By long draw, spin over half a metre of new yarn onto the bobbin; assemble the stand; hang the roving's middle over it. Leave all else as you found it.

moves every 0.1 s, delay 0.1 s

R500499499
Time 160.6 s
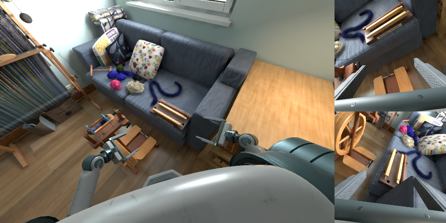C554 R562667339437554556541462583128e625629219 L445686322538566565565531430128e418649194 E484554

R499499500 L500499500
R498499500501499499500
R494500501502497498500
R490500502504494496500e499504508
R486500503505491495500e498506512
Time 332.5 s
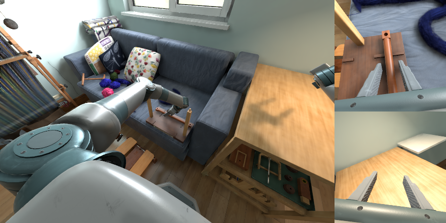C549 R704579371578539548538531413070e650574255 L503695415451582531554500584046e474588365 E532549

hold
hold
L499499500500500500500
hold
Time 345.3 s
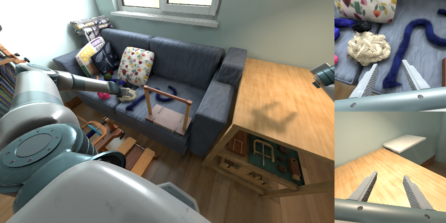C549 R704578371578539548538531413070e651573255 L417667445506577563600500491065e384560344 E532549

L497564501499493500500
L497558503499494500500
L498548506
L499538508500497500500
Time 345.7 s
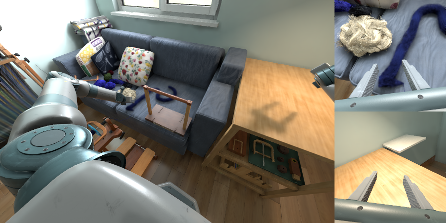C549 R704578371578539548538531413070e651573255 L416689445501578562600500499065e394572350 E532549

L500529509
L500522509
L500516507
L500510505
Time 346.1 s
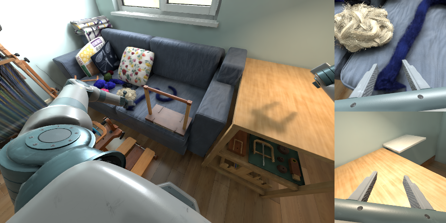C549 R704578371578539548538531413070e651573255 L416700448500578562600500501065e403582352 E532549

L500507503
L500507503500500501463
hold
hold
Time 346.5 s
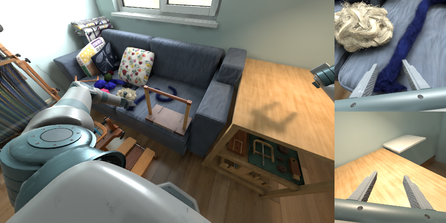C548 R704578371578539549538532413070e651574257 L416701450501578563600499500064e404585354 E532549

L489507502
L495504500
L495501500
L494496500499498501496
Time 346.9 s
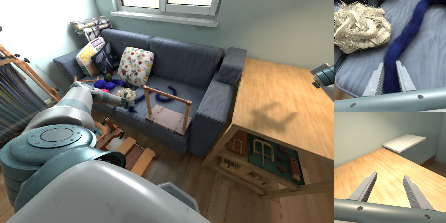C549 R704578371578539549538531413070e650574256 L417702450501578563600499500032e404585353 E532549

L493488501
L493477502
L497465502
L496454502
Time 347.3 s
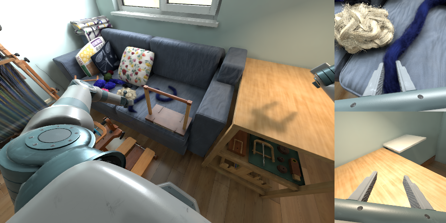C549 R704578371578539548538531413070e651573255 L416700450499578562600500501031e404582353 E532549

L496447502501499500500
L496441502501498500500
L497434502502496501500
L499427501503494501500
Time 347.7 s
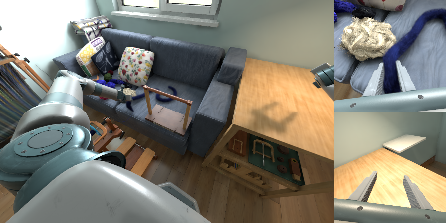C549 R704578371578539548538531413070e651573255 L414682452498578563600500503031e396566352 E532549

L501420500504491501500
L502415500506489501500
L502411501507488501500
L503409501507488501500
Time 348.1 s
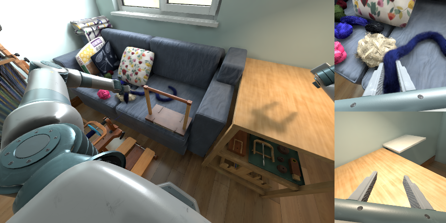C549 R704578371578539548538531413070e651573255 L414661452492575565599501511031e388558347 E532549

L504409500507488501500
L508410498507489501500
L515415494507491501500
L524420491507495502500
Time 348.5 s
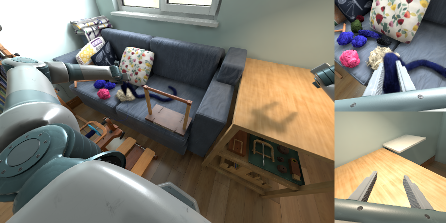C549 R704578371578539548538531413070e651573255 L415632453483570569597500524031e381552341 E532549

L536427486507499502500
L547432481507503502500
L557438477507507501500
L564442474507509501500e509488508
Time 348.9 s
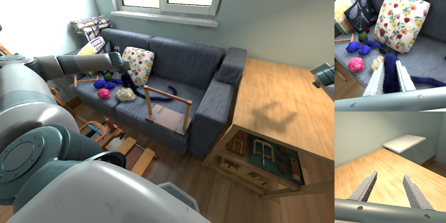C549 R704578371578539548538531413070e651573255 L425608449479564574596500527031e380549340 E532549

L568446472507510501500e514486513
L570450470505510501500e519482517
L572458468503508501500
L573466465500506500500
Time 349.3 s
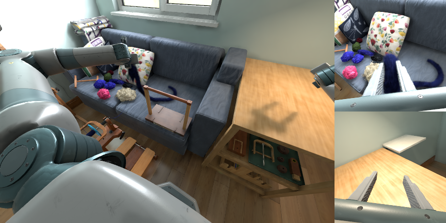C549 R704578371578539548538531413070e651573256 L446591441487558580599500517031e382545342 E532549

L575477462496504500500
L576486459493501499500
L577495457490499499500
L576501454488497498500e569475538
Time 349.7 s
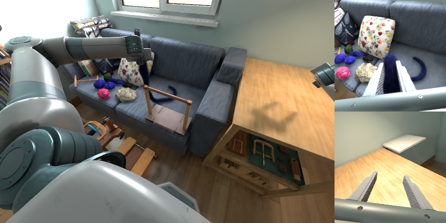C549 R704578371578539548538531413070e651573256 L469582430491560579599500512031e394538351 E532549

L569508450487495498500e568476533
L558513445486493498500
L542520439486490497500
L528527434485486496500
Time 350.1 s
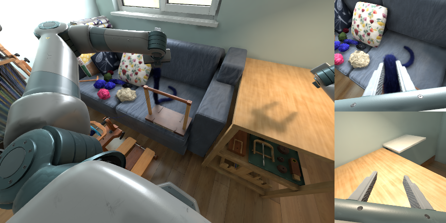C549 R704578371578539548538531413070e651573255 L492584415489570570599499516031e414531362 E532549

L512535428484482495500
L500541425484480494500e525505509
L491548426485478495500e519505507
L487554431487478496500e517510507
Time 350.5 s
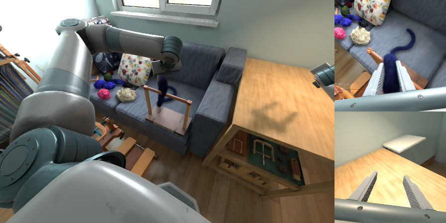C549 R704578371578539548538531413070e651573255 L498596390481583553593498535031e428532367 E532549

L486562440490479497500e518521508
L486568450493481498500
L487575461497483499500
L487579470500484500500
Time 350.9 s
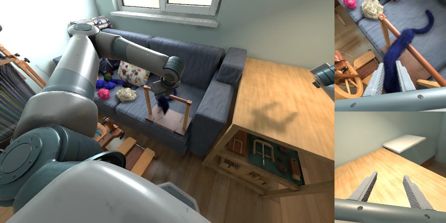C549 R704578371578539548538531413070e651573255 L495613373475588540584500554031e432536369 E532549

L487582476501486501500
L488582480502488502500
L490580482503491502500e522553502
L490578484503493503500
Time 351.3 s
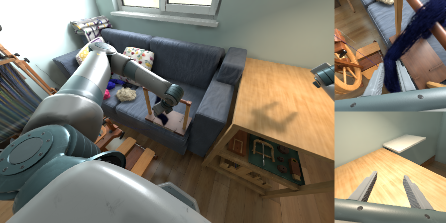C549 R704578371578539549538531413070e651573255 L491638365467587536574500567031e439553372 E532549

L491576485504495503500
L491574487503496503500
L492572488504497503500
L493571489503498503500
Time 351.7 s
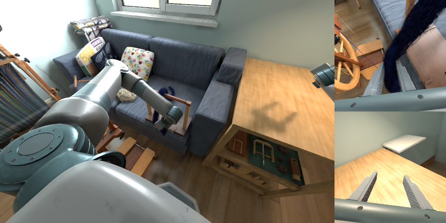C549 R704578371578539548538531413070e651573255 L488664360461585536569501572031e446570371 E532549

L493570489503498503500
L493569490503498502500
L495566492503498502500
L497563495503499501500
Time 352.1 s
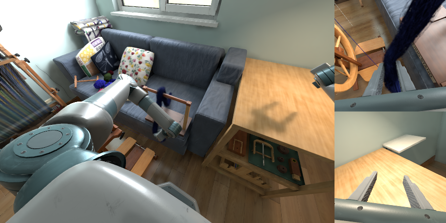C549 R704578371578539548538531413070e651573255 L486687357457582538567501574031e452587367 E532549

L500556500
L501550503501500500500
L502541505
L503533506
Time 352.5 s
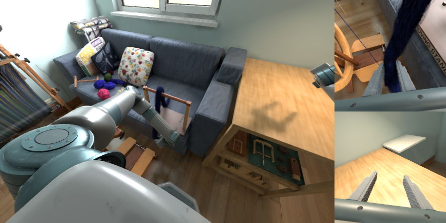C549 R704578371578539548538531413070e650573255 L485706356455580539566500575031e457599362 E532549

L503523505
L503515504
L501508502
hold
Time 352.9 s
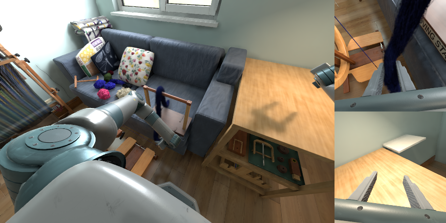C549 R704578371578539548538531413070e650573255 L486715358455580540566500575031e460605359 E532549

hold
hold
hold
hold
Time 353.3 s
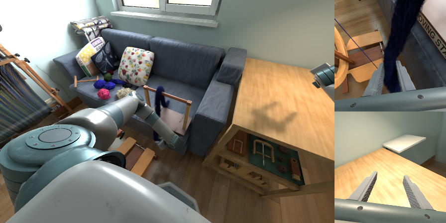C549 R704578371578539549538531413070e650573255 L486716358455580540566500575031e460605359 E532549

hold
hold
hold
hold
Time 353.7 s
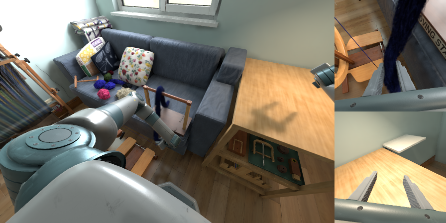C549 R704578371578539549538531413070e650573255 L486716358455580540566500575031e460605359 E532549

hold
hold
hold
hold
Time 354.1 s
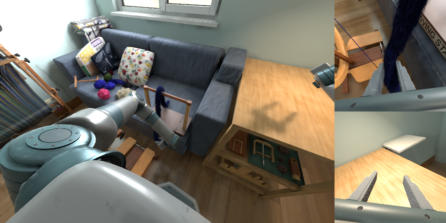C549 R704578371578539549538531413070e650573255 L486716358455580540566500575031e460605359 E532549

hold
hold
hold
hold
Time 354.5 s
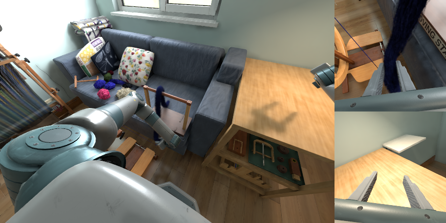C549 R704578371578539549538531413070e650573255 L486716358455580540566500575031e460605359 E532549

hold
hold
L500499500500500500540
L500499500500500500540
L500499500500500500540
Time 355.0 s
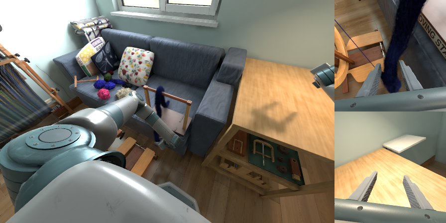C549 R704578371578539549538531413070e650573255 L486716358455580540566500575064e460605359 E532549

L500499500500500500519
hold
hold
L501499498
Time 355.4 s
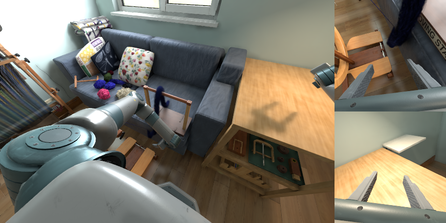C549 R704578371578539549538531413070e650573255 L486716359455580539566500575090e460605359 E532549

L502497497
L506494493
L510491490
L516487486
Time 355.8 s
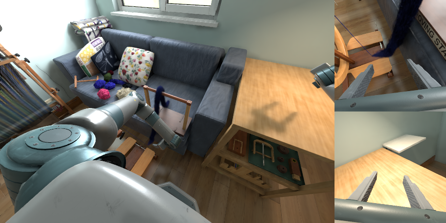C549 R704578371578539548538531413070e650573255 L487715357455580539566500575090e460605359 E532549

L520483482
L524478478501501500500e523497500
L525471475501502501500
L525465474501505501500
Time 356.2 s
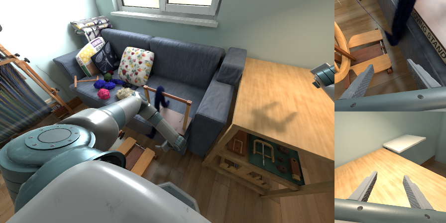C549 R704578371578539548538531413070e650573255 L494710352455580540566500575090e464605359 E532549

L523459474500507501500
L521456476500508501500
L517456480501509501500
L513462483501508501500
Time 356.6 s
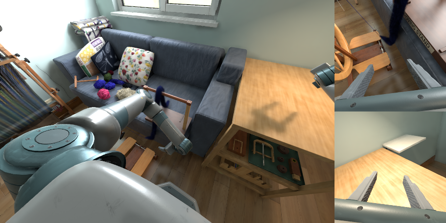C549 R704578371578539548538531413070e650573256 L502696343458579544573500569090e473601360 E532549

L509470488501506501500
L505481492501504501500
L502489496
hold
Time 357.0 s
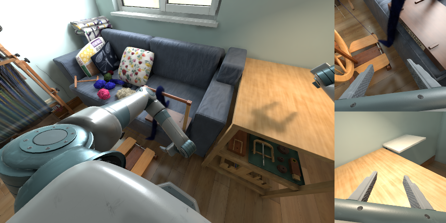C549 R704578371578539549538531413070e650573256 L504688340460579547576500564090e475598361 E532549

hold
hold
hold
hold
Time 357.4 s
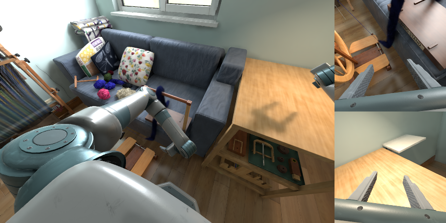C549 R704578371578539549538531413070e650573255 L505687340460578548577500564090e476598361 E532549

hold
L499500500
hold
hold
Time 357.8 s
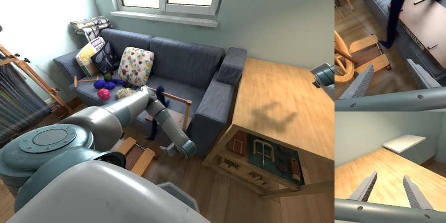C549 R704578371578539549538531413070e650573255 L505687340460578548577500564090e476598361 E532549

hold
hold
hold
hold
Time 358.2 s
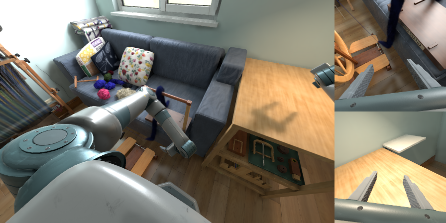C549 R704578371578539549538531413070e650573255 L504688340460578548577500564090e476598361 E532549

hold
hold
hold
hold
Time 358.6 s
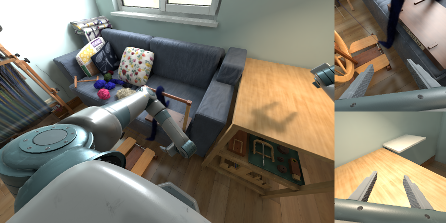C549 R704578371578539549538531413070e650573255 L504688340460578548577500564090e476598361 E532549

hold
hold
hold
hold
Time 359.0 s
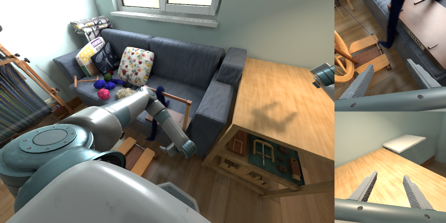C549 R704578371578539549538531413070e650573255 L504688340460578548577500564090e476598361 E532549

hold
hold
hold
hold
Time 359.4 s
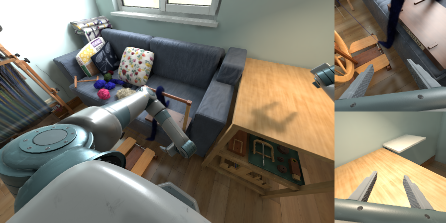C549 R704578371578539549538531413070e650573255 L504688340460578548577500564090e476598361 E532549

hold
hold
hold
hold
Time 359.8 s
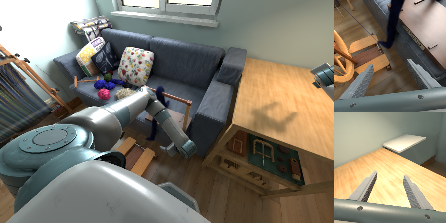C549 R704578371578539549538531413070e650573255 L504688340460578548577500564090e476598361 E532549

hold
hold
hold
hold
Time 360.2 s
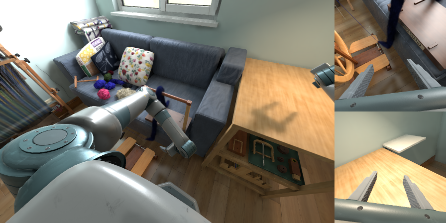C549 R704578371578539549538531413070e650573255 L504688340460578548577500564090e476598361 E532549

done
